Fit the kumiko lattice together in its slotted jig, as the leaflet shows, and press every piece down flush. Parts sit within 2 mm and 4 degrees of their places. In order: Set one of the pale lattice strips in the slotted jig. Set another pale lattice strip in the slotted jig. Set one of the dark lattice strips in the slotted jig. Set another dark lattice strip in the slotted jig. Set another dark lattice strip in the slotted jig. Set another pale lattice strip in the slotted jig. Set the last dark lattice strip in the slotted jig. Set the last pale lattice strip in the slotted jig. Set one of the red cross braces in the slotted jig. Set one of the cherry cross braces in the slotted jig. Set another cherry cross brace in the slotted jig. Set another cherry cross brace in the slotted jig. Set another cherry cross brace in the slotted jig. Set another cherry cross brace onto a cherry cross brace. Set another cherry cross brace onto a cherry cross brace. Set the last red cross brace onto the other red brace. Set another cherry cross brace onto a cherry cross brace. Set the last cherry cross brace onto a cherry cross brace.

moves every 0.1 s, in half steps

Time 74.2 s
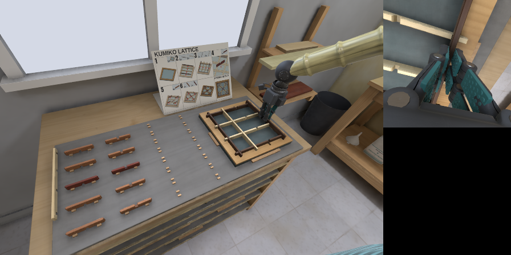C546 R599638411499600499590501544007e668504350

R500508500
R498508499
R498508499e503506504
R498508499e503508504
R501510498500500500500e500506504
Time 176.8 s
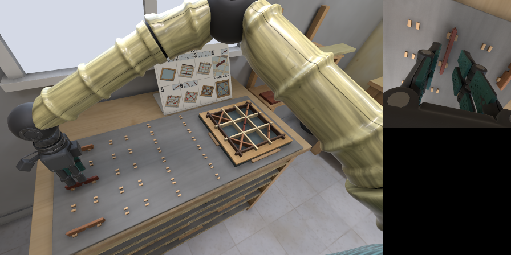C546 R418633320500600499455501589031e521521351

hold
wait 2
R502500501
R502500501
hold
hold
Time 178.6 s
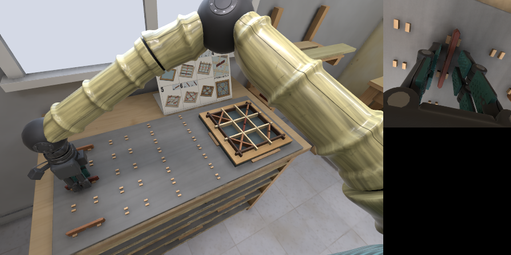C546 R418645320500600500456500590031e518527351

R500500500500500500470
hold
hold
hold
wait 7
R499498497
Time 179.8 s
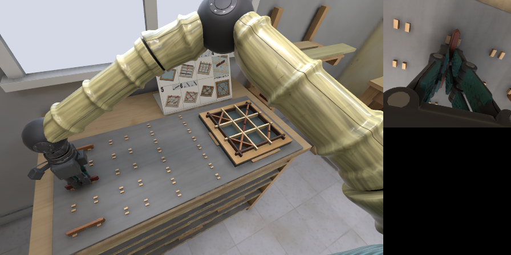C546 R418645320500600500456500590007e518527351

hold
hold
hold
R500490500
R502476501
R504448502
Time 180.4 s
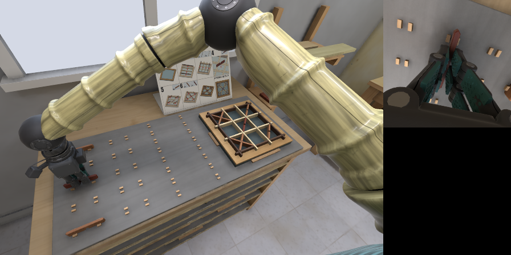C546 R418642320500600500456500590007e519525351

R510428503500502500500e527462504
R531430513500506500500
R557450529499508497500
R586474543498512499500e578462537
R607492554498516499500e593468546
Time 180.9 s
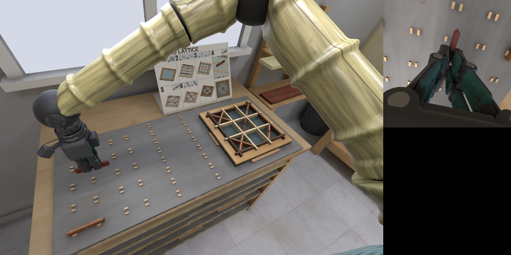C546 R430628326499600500461500592007e533513356

R618500559498518499500e601466544
R620500560499518497500e601470539
R619500557501516498500e604474534
R619500557501516498500e607476531
R620502560499518497500e609480528
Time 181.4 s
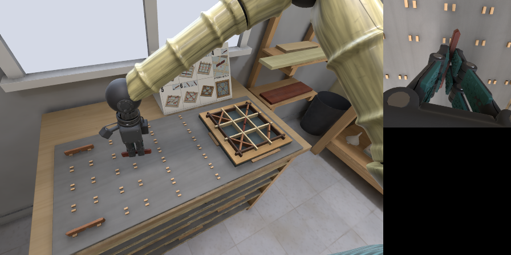C546 R465628343499600500478500598007e561505366

R620500560499518497500e612482522
R620502560501516498500e614486519
R620500560501518498500e616488513
R621500558499518497500e618492510
R621500558499516497500e620498506
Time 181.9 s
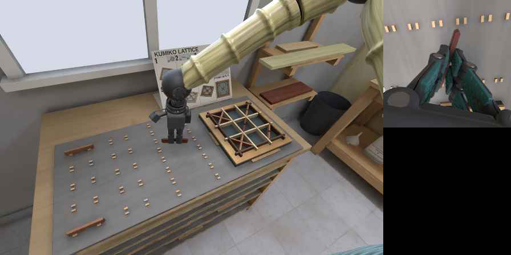C546 R494628358499600500493500600007e593502371

R620500560501518498500e623502501
R620502560501518498500e623506496
R621502558501518498500e621512491
R620500560501516498500e622514485
R618500559501516498500e622520480
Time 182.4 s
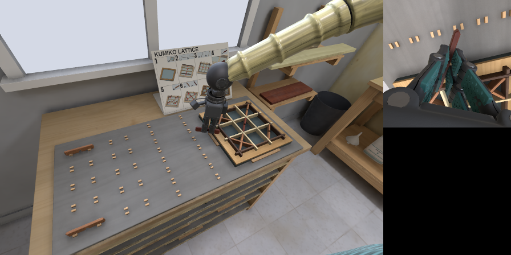C546 R526628374498600500509500600007e628504369

R618500559501518498500e620524475
R621502558500518496500e617530471
R621502558499518497500e615536466
R616502558501518498500e610538463
R611506555502516496500e598542464
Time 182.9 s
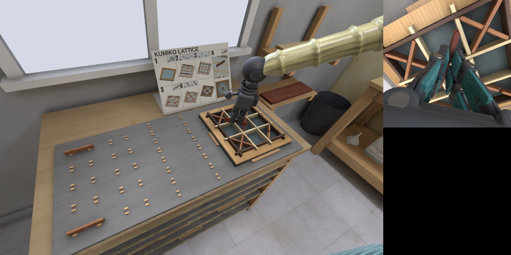C546 R558628390498600499525501597007e661514361

R588516544502512496500
R561526530502508496500
R531522518
R513514506501502498500
R504506502
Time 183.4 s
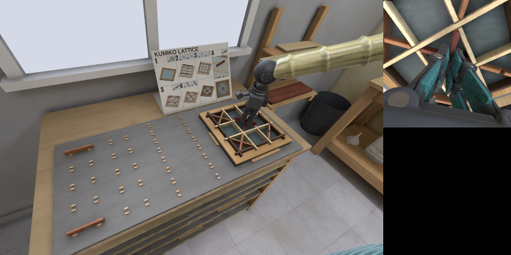C546 R572633397499600500531500595007e672521357

R500502500
hold
hold
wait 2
R498504499
R498508499
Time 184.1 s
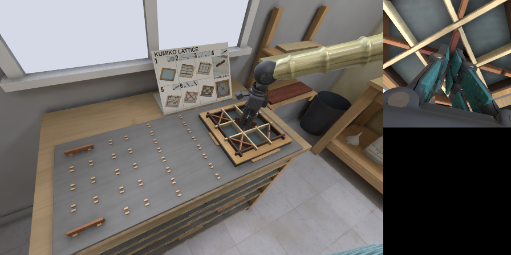C546 R572634397499600500531500595007e672521357

R498510499
R500510500
R501508498
R499508497e504508502
R498510499
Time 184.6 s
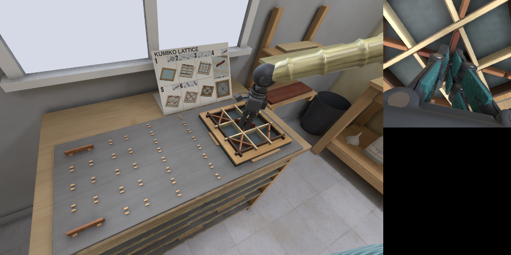C546 R572636397499600500532500595007e671521358

R498512499
R498508499
R498508499
R498510499
R498510499
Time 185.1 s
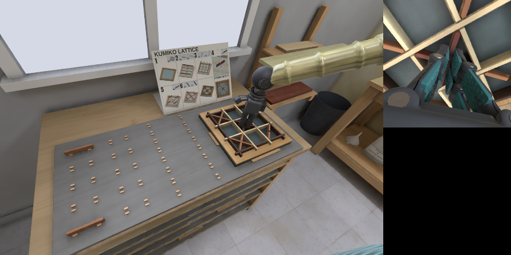C546 R572639397499600500532500595007e670522359

R498510499
R498510499
R498510499
R498510499
R498500499
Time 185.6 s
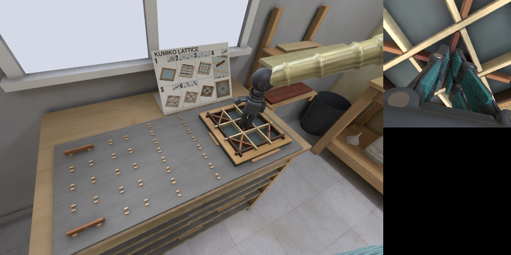C546 R572640397500600501532500595007e669522360

hold
hold
hold
hold
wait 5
R498500499500500500511
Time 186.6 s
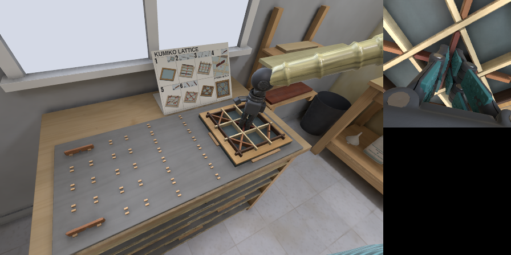C546 R572640397500600500532500595007e669522360

hold
hold
hold
R500496500
R500488500
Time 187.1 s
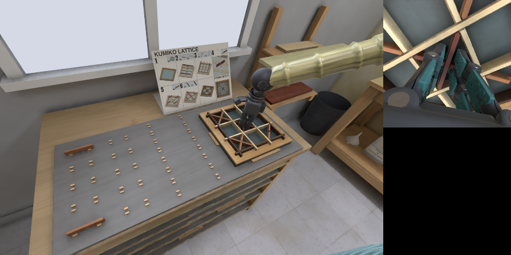C546 R572640397500600500532500595018e669522360

R499478497
R493464492
R482454487500498500512e502484492
R459462471500494500500e481476502
R437482451498490499500e452468516
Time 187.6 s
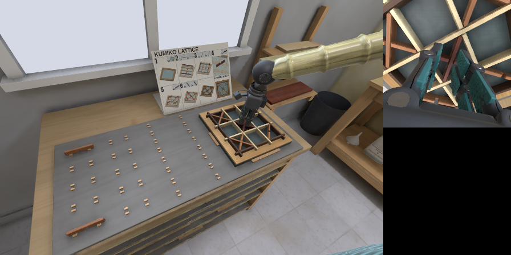C546 R569632395499600500531500595026e669518358

R417494434498486499500e424462527
R403496425500484500500e409460530
R400498419500484500500e400460530
R398500418499484502500e394466530
R397500420499484502500e391468526
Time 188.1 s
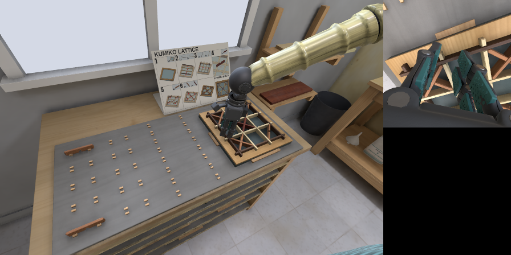C546 R543631374500600500516500599031e643507366

R399498420499484502500e386472522
R399498420499484502500e385476516
R397498420499482502500e382480513
R398500418499482502500e380484507
R400500419499484502500e378488502
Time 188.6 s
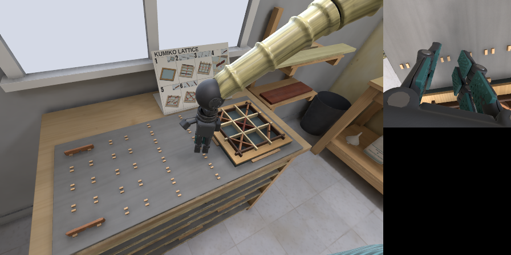C546 R516631352501600500500500600031e610500370

R399500420499484502500e378492497
R397498420499484502500e379494491
R397498420499484502500e382498486
R399498420499484502500e384502482
R399500420499484502500e385506479
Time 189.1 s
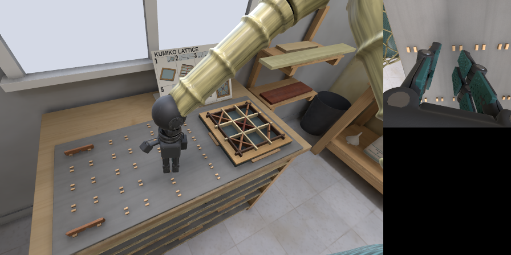C546 R492631332501600501486500599031e576498366

R397500420499484502500e388510473
R397500420499482502500e393514469
R396498421499482502500e396514466
R399498420499484502500e398518463
R399500420499484502500e402522460
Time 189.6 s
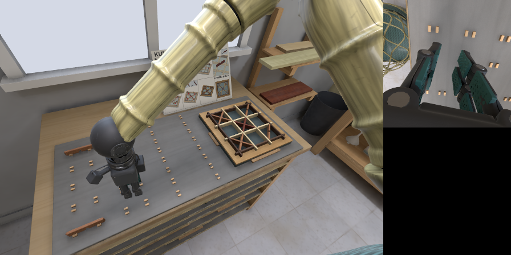C546 R463631309501600500470500595031e546502357

R397500420499484502500e403524456
R400500423499484502500e407526454
R411506431499486502500e419528457
R426512443499488502500e434528462
R451510464501492503500e457520474
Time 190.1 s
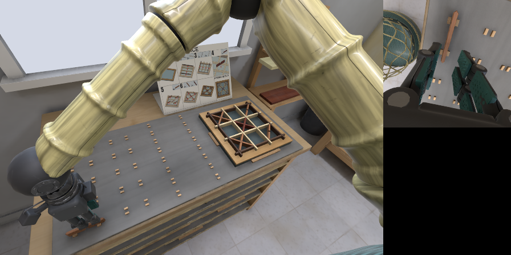C546 R438632289501600500457501590031e522509345

R476506481
R492502494
R498500499499500502500
R499500502
hold
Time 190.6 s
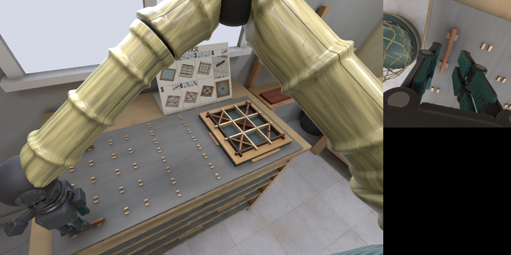C546 R435633286500600500455500589031e519511343

hold
hold
R500510500
R500522500
R500536500
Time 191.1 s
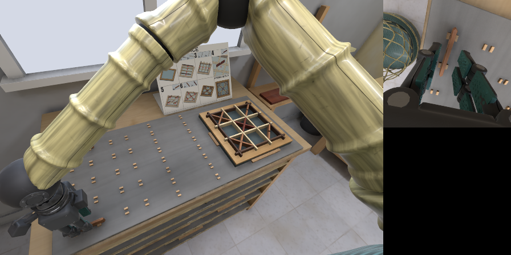C546 R435637287500600500455500589031e518512343

R500542500
R500538500e487524503
R500528500
R500516500
R500506500
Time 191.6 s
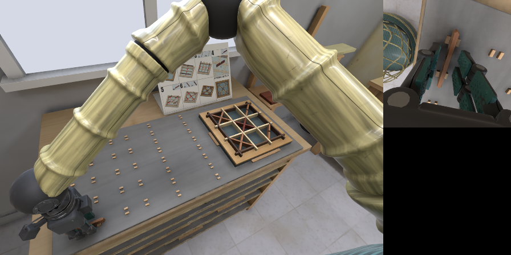C546 R435644287500600500455500590031e515517343

R501502498
R501500498500500500470
R500500500
hold
hold
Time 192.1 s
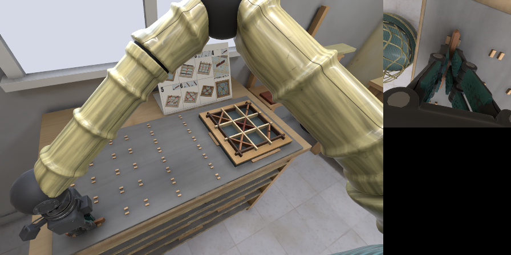C546 R435645287500600500455500590007e515517343

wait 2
R500490500
R500476500
R502450501
R507430504e531464509
R528432516500504500500e548462520
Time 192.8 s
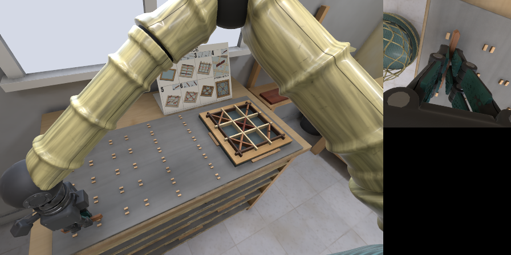C546 R436635287500600500455500590007e519511343

R550448529500508500500e562462529
R577472547498510499500
R596490559499512497500
R606500564499514497500e592470544
R609500568501516498500e598474545
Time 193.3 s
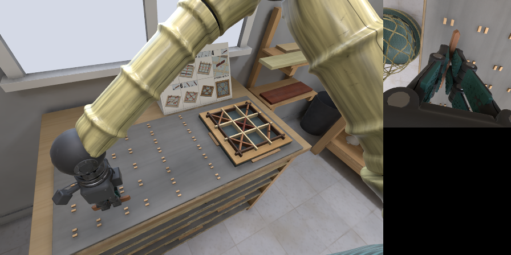C546 R454628298500600500463500593007e540501353

R610500566501516498500e604478543
R610500566501516498500e607478536
R612500567501514498500e611482533
R609500568501514498500e615484530
R609502568499516497500e616490527
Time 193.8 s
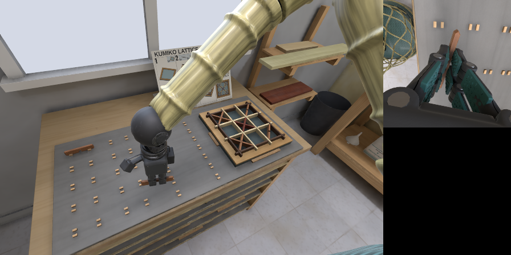C546 R486628318499600500478500598007e570496363

R610502566499516497500e622494520
R612500567501516498500e626496516
R612500567501514498500e631500512
R609500568501514498500e633506506
R609500568501516498500e637514499
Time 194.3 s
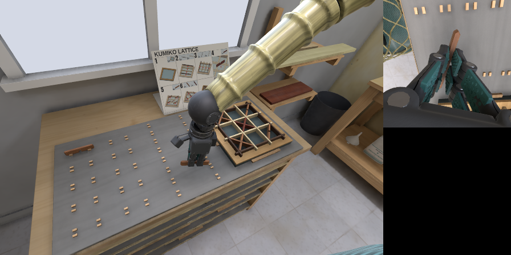C546 R516628337499600499492501600007e606496367

R610500566501516498500e640518492
R612500567502516496500e640522485
R612502567502516496500e639528478
R609502568501514498500e640536469
R609500568501514498500e639542462
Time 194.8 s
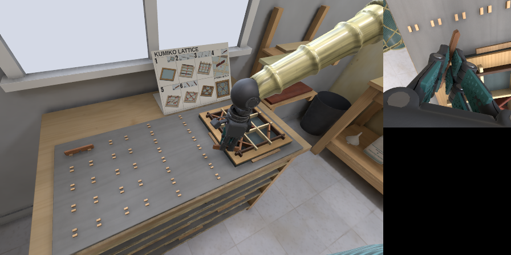C546 R545628355498600499506501600007e646504363

R611500569502516496500e635548458
R611500569502516496500e627556452
R608502565502514496500e620566448
R598500560502514496500e604564449
R587500554502512496500e583560454
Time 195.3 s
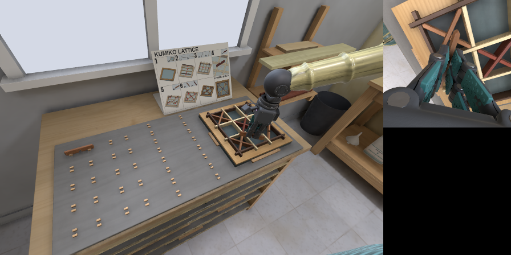C546 R574628372498600500520501598007e682522349

R572500545502510496500e564548461
R547502528e537528476
R526500515500504496500e514510489
R516500513
R514500512501502498500
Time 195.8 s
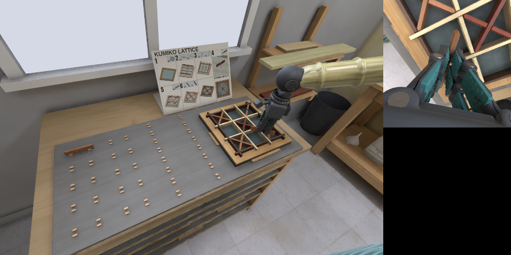C546 R585628380500600500525500597007e693530343

R516502508500502500500e497478492
R516502508e470414489
R517498511500502500500e445372486
R515496510501504498500e449388486
R513494509e463426488
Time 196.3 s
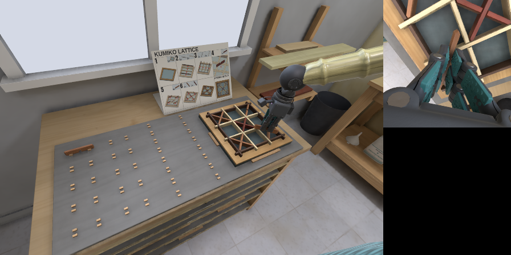C546 R590629383500600499527501596007e684509340

R516496508502502501500e472450488
R519500512e481462488
R524506514500504500500e484472492
R531516518e477470497
R533522519500504500500e466464501
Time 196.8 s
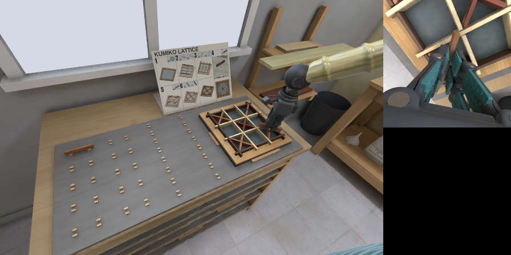C546 R595629386500600500530500595007e678499338

R521518513e466468505
R507510504501502498500e473478504
R502504501e485488504
Re497498501
hold
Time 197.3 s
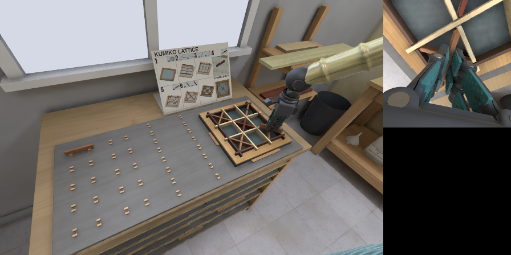C546 R599633388500600500532500595007e673494339

hold
hold
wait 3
R496500498e496496500
R496504498e485488504
R496508498e477482506
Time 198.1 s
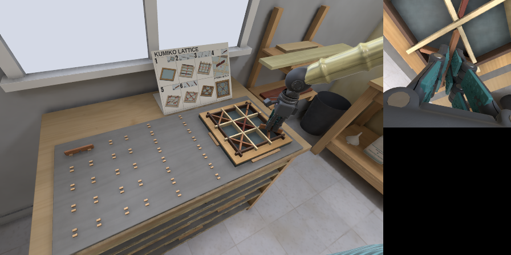C546 R599634388500600500532500595007e671493339

R498510499e474482507
R501510498e477486506
R500508500e486492506
R498510499
R498510499
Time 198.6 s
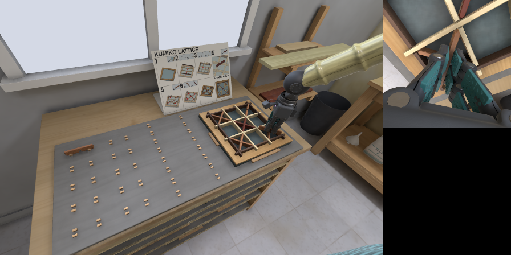C546 R599636388500600500532500595007e666491341

R500510500
R501508498
R499508497
R498510499
R498510499
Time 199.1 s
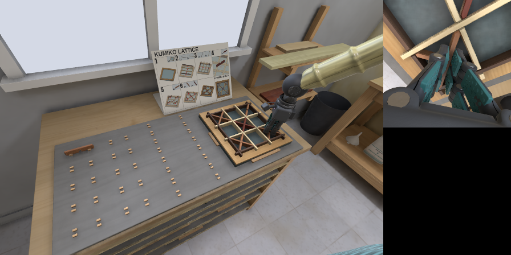C546 R599639388500600500532500595007e664492343

R500510500
R500508500
R498508499
R498512499
R500500500
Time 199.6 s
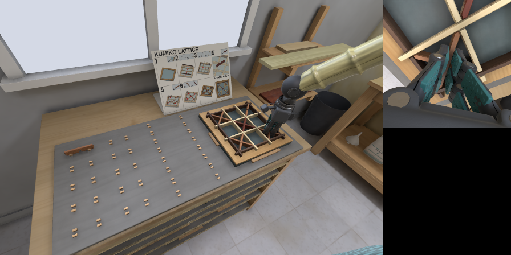C546 R599640388500600501532499595007e664492344

hold
hold
R498500499
hold
hold
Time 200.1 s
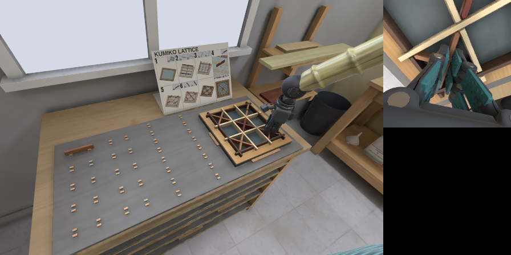C546 R599640388500600500532500595007e664492344

hold
R498500499500500500511
hold
hold
R501500498
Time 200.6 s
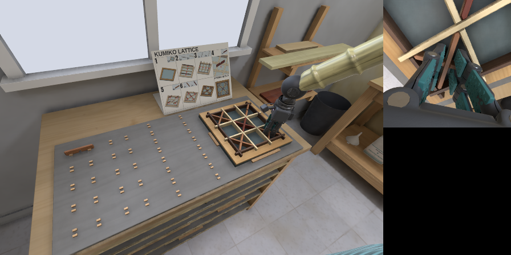C546 R599641388500600500532500595018e664492344

R501496498
R500486500
R496476498
R488460496e508484479
R471454495500498500512
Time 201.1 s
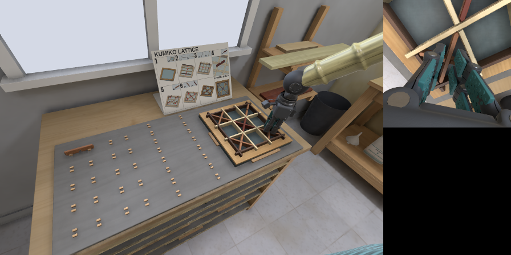C546 R597634388500600500532500595019e665490341

R438466489500492500500
R405486484500488500500e442490531
R382498481500486500500e420494547
R372500479500486500500e405492551
R368498477499486502500e395494548
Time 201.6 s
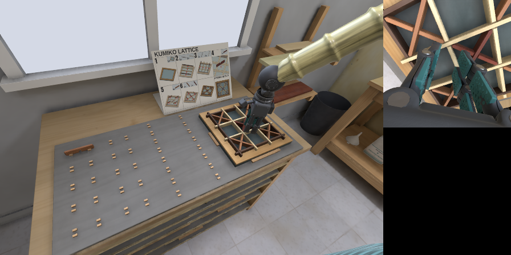C546 R569631383501600500520500598031e647486349

R366498478499486502500e394496543
R366498478501484503500e392500538
R366500478501484503500e392502533
R366500478499486502500e392506529
R366500478499486502500e393510522
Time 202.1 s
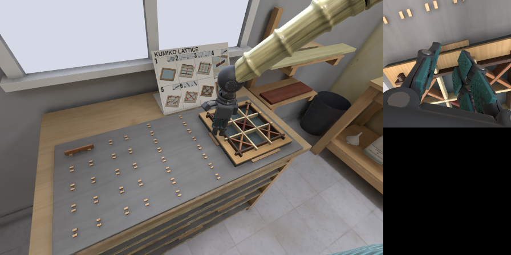C546 R534631377501600500507500600031e616485358

R366500478501484503500e394512519
R366498478500484504500
R366498478498486504500
R368500479499486502500e398522507
R368500479501484503500e399526505
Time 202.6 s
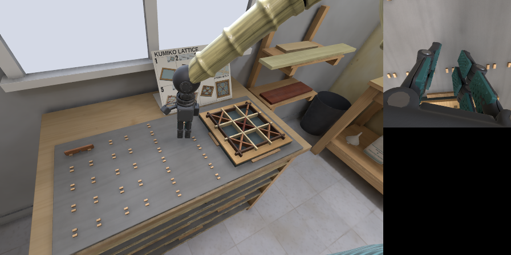C546 R498631370501600500493500600031e587489362

R366500478501484503500e401528502
R366498478499484502500e402532500
R366500478499486502500e403536497
R368500479501486503500e403538492
R368500479501484503500e405542488
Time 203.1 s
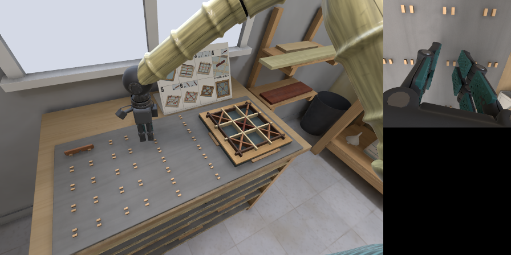C546 R462631364501600499478501598031e559498361

R368500479501484503500e404544486
R368500479502486501500e404548481
R368500479502486501500
R366500478501486503500
R366500478501484503500
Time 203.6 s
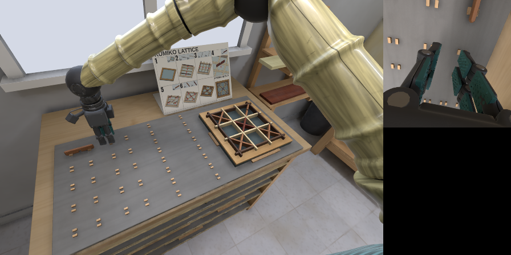C546 R430631358501600499466501594031e533511355

R371502480501484503500e408564465
R384506482501488503500e418568468
R404512486502490501500
R438512489502492501500
R467506495
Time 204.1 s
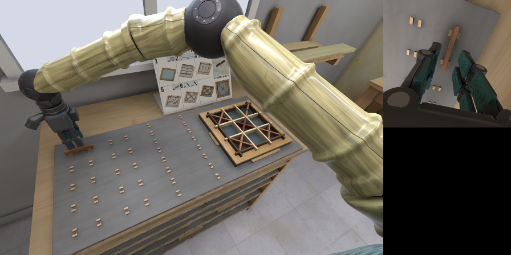C546 R402633353501600499455501589031e512528346

R488502501
R498500504501500503500
hold
hold
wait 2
R502500501
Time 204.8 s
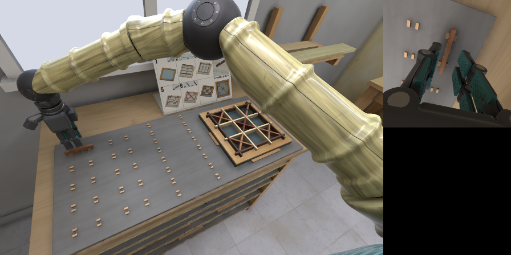C546 R401633354500600500455500589031e511528345

R502500501
hold
hold
R500510500
R500522500
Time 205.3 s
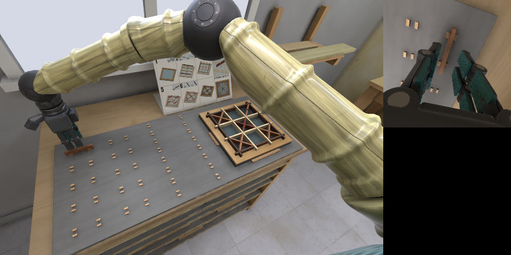C546 R401635354500600500455500589031e511529346

R501536498
R500542500
R501538498
R500526500
R501516498
